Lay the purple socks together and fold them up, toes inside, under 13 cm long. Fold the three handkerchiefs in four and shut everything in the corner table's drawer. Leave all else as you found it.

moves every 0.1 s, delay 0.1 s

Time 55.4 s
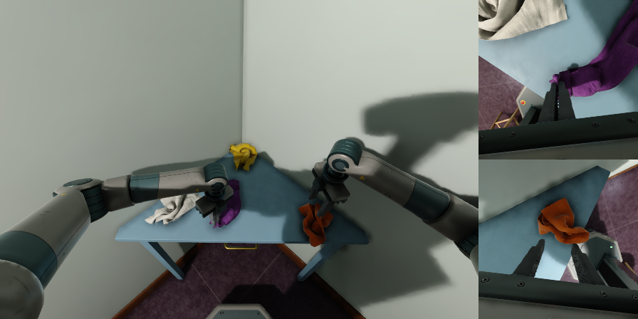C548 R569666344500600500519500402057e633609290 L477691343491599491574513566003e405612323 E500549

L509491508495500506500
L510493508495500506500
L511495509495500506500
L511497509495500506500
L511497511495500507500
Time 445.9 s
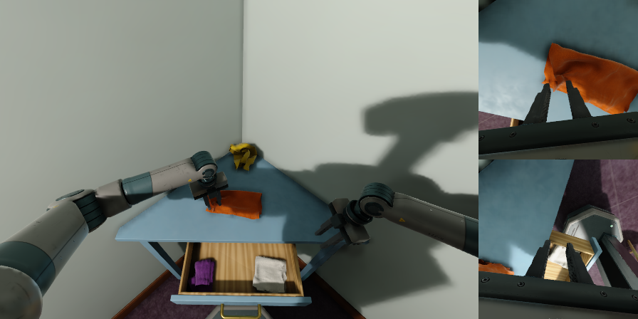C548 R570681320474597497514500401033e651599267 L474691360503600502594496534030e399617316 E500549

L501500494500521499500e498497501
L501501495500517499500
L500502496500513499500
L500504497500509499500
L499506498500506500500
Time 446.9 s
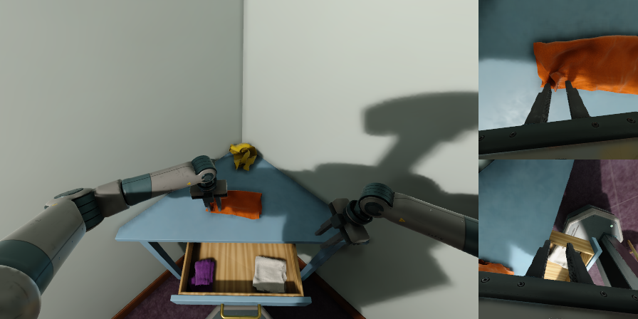C548 R571681320474597497514500401033e651599267 L475696358505600500600495505030e398617316 E500549

hold
hold
hold
hold
L498499499500500500491
L497499499500500500490
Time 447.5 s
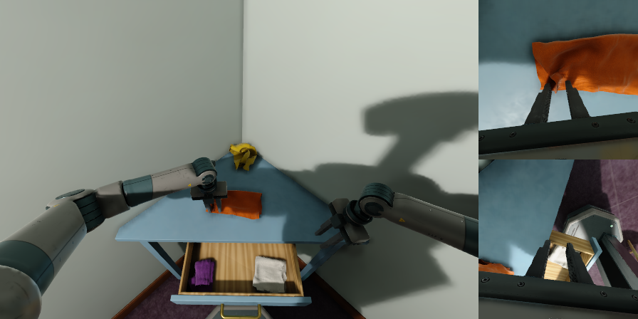C548 R571681320474597497514500401033e651599267 L475697358505600500600495504030e399617316 E500549

L495499499500500500495
L494499499500500500490
L494499499
L495500499500500499497
L495500498
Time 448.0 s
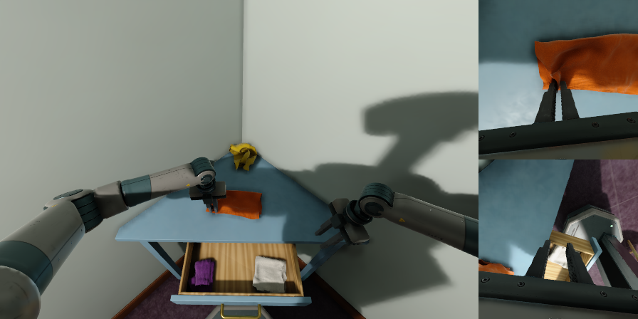C548 R571681320474597497514500401033e651599267 L473697358505600500600495504005e397617315 E500549

L495500498500500500495
L494499498
L494499499
hold
hold
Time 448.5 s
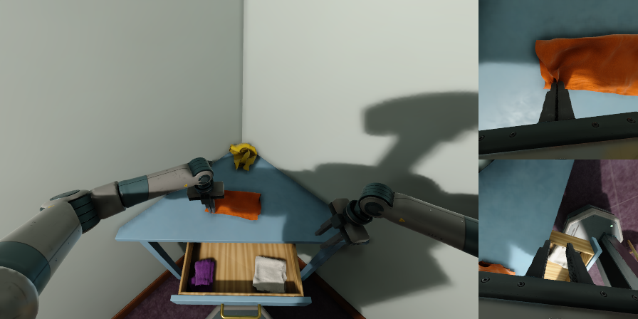C548 R571681320474597497514500401033e651599267 L471697358505600500600495504002e396617315 E500549

hold
L499499499500500499500
L498497498500499498500
L498493497501498496500
L497490496501497493500
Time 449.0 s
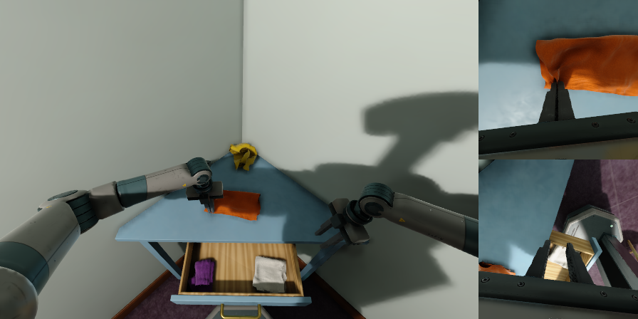C548 R570681320474597497514500401033e651599267 L471697358506600500600494505002e394617314 E500549

L496487496501497491500
L494487495500497490500
L493487495501497490500
L493488493501497490500
R500499499 L493489493501497490500
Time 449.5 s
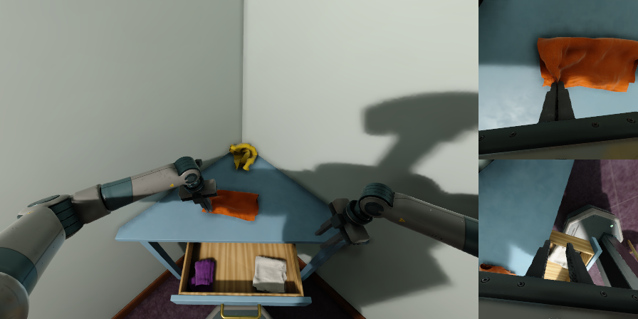C548 R571681320474597497514500401033e651599267 L469692356518598502598482509002e386615309 E500549

L494490493501498491500
L495492495501499493500
L497495496500499495500
hold
hold
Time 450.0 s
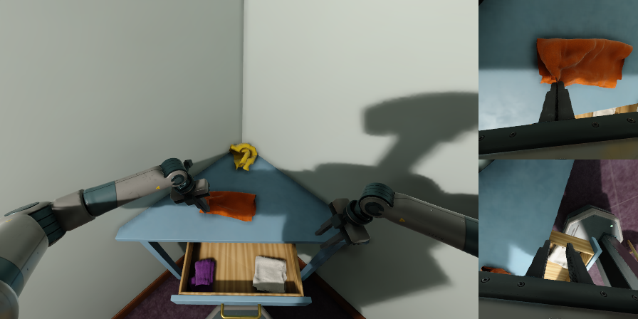C548 R571681320474597497514500401033e651599267 L467690355527596503596473511002e380615305 E500549

L500499499
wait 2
L500497500500501503500
L501495501500501506500
L503491503499501512500
L504488504498502517500
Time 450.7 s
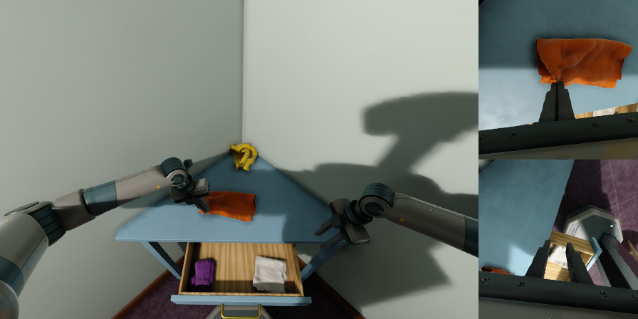C548 R571681320474597497514500401033e651599267 L468689355524597502596476510002e382614307 E500549

L504484506498502520500
L504484505498502521500
L503485505499502519500
L502488503499501515500
L501492502499501510500
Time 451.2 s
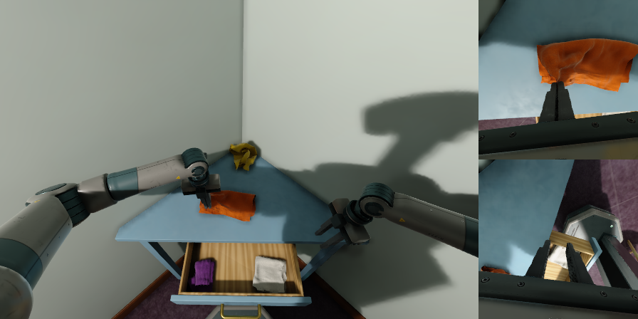C548 R571681320474597497514500401033e651599267 L469684357499600500600501508002e395611319 E500549

hold
hold
hold
hold
L499499499503500500500e500504497
L499499499507500501500
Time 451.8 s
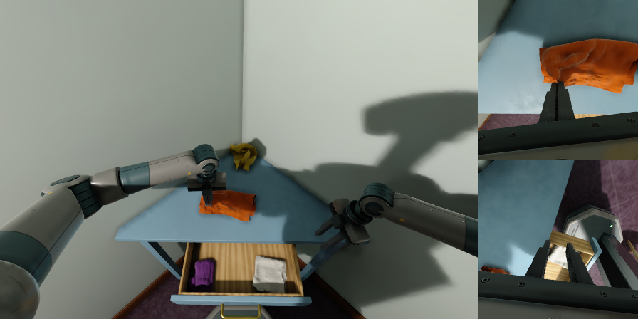C548 R571681320474597497514500401033e651599267 L470683358493600499599507508002e398610321 E500549

L499499499512501502500
L500498499517501502500
L500498499520502503500
L500497499522502503500
L500498499523502503500
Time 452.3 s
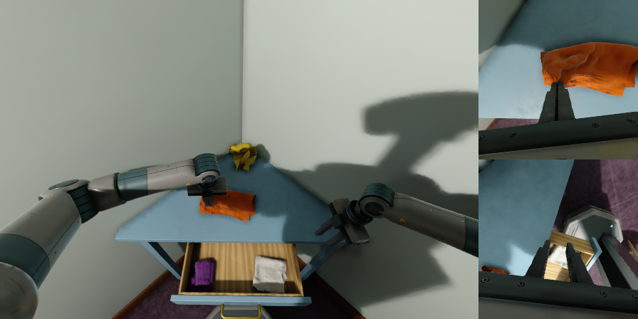C548 R571681320474597497514500401033e651599267 L470682358490598518599508508002e396613318 E500549

R499499499 L500498499523502503500
L500498499523502503500
L501497499522502503500e500507495
L501497499518502503500e501498503
L500498499514502502500e502489511
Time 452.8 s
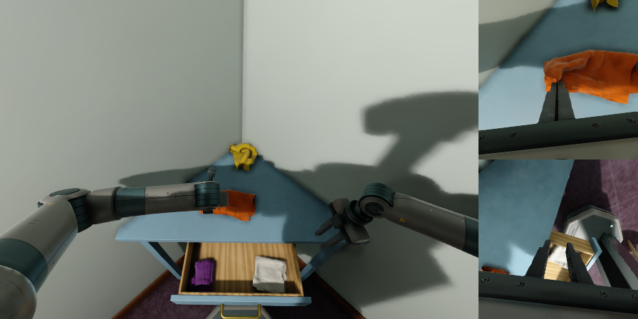C548 R571681320474597497514500401033e651599267 L470682358487588546599510508002e395616315 E500549

L500498499509501501500
hold
hold
hold
hold
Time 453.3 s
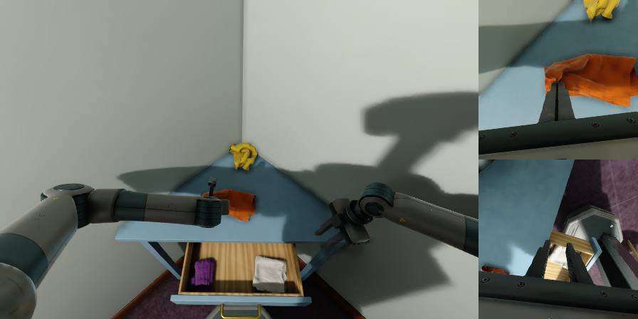C548 R571681320474597497514500401033e651599267 L470681358487582555599510508002e395613318 E500549

R493500502 L499500499498500499500
R486500505500501499500 L498500500496500498500
R474502510501501498500 L498501500492499496500
R465502514501502497500 L497502500489499495500
R454504519502503496500 L497503500485499493500
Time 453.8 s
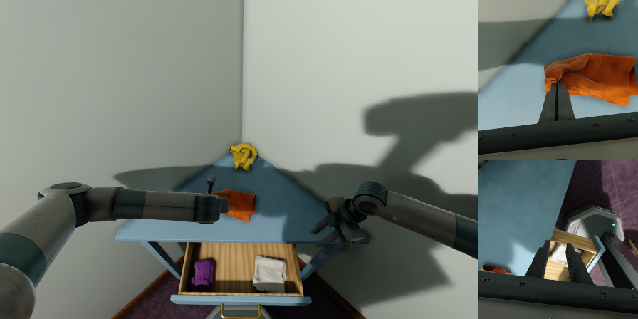C548 R565682322475597497513501401033e647604272 L470682358489586550599508508002e394611318 E500549

R448504522502504496503 L496503500483499492500
R443505524502504496500 L497504499481499491500
R441505525502504496500 L497503499481500490500
R440505525502504496500 L497503500481500490500
R442504525502504496500 L497503500481501490500
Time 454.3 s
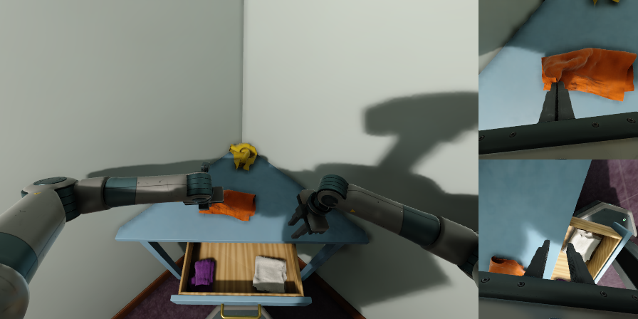C548 R544684332480598500508502400036e629618286 L469684358499596527600499508002e388606318 E500549

R445504523502503496500 L499502499482501491500
R451503521502503496500 L499502499484501492500
R460503516 L499501499487501494500
R471502511501502498500 L499500500491501495500
R483501506
